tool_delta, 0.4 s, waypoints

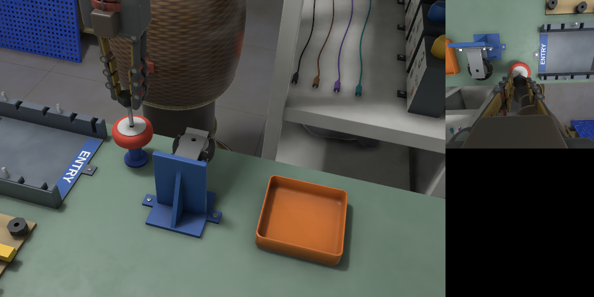R -143 476 608, 0 100 0, -97 0 26, 30. Camera 646, 3 71 71, 100 -4 0

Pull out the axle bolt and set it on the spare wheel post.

R500501509500500500489
